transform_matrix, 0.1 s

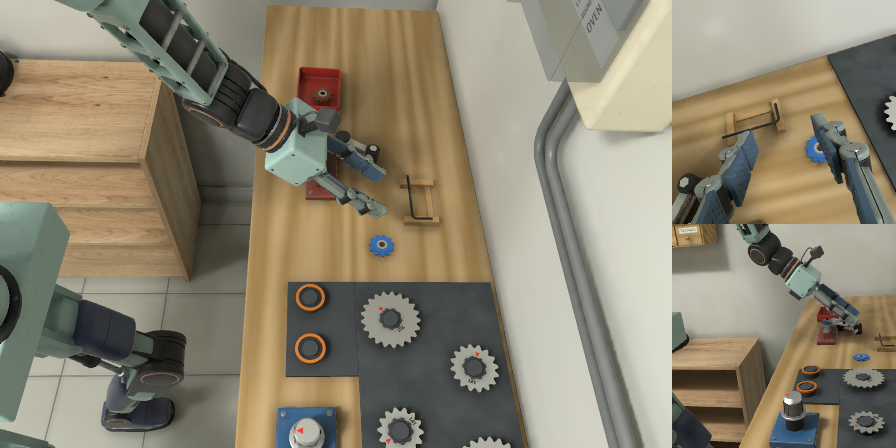R 543 230 111, 76 -2 -65, -2 -100 0, 58. Base. Camera 440 -264 769, 6 55 -84, 100 -2 6
matrix: 0.652 -0.024 0.758 0.543 -0.018 -1.000 -0.015 0.230 0.758 -0.004 -0.652 0.111; gripper: 0.058
base: 0.000 0.000 0.000

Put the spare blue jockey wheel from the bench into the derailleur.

matrix: 0.652 -0.027 0.758 0.551 -0.019 -1.000 -0.019 0.197 0.758 -0.002 -0.652 0.091
